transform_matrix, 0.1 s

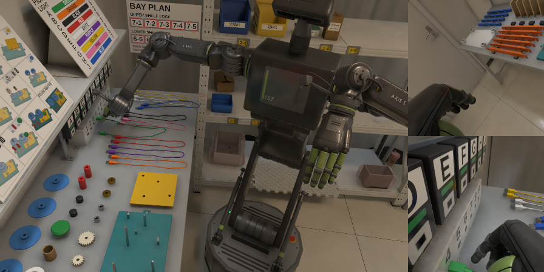R 221 -744 51, 18 -53 -83, -93 -37 4, 12, tips 15 28 125, 15 66 126, 6 44 71, -10 41 64, -22 40 58. L 461 177 372, 0 0 -100, -100 0 0, 96, tips 15 12 123, 21 -106 124, 4 -106 125, -13 -107 122, -28 -104 102. Base. Camera 1126 184 889, -73 -34 -60, -46 89 6
right matrix: 0.323 -0.930 0.177 0.221 -0.763 -0.367 -0.533 -0.744 0.560 0.037 -0.827 0.051; gripper: 0.012; thumb: 0.015 0.028 0.125; index: 0.015 0.066 0.126; middle: 0.006 0.044 0.071; ring: -0.010 0.041 0.064; little: -0.022 0.040 0.058
left matrix: 0.001 -1.000 -0.003 0.461 -1.000 -0.001 0.001 0.177 -0.001 0.003 -1.000 0.372; gripper: 0.096; thumb: 0.015 0.012 0.123; index: 0.021 -0.106 0.124; middle: 0.004 -0.106 0.125; ring: -0.013 -0.107 0.122; little: -0.028 -0.104 0.102
base: 0.000 0.000 0.000

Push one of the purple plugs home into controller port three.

right matrix: 0.323 -0.930 0.179 0.217 -0.762 -0.367 -0.533 -0.734 0.561 0.036 -0.827 0.068; gripper: 0.010; thumb: 0.015 0.029 0.124; index: 0.015 0.065 0.125; middle: 0.006 0.044 0.073; ring: -0.010 0.041 0.065; little: -0.021 0.040 0.059
left matrix: 0.001 -1.000 -0.002 0.460 -1.000 -0.001 0.001 0.177 -0.001 0.002 -1.000 0.372
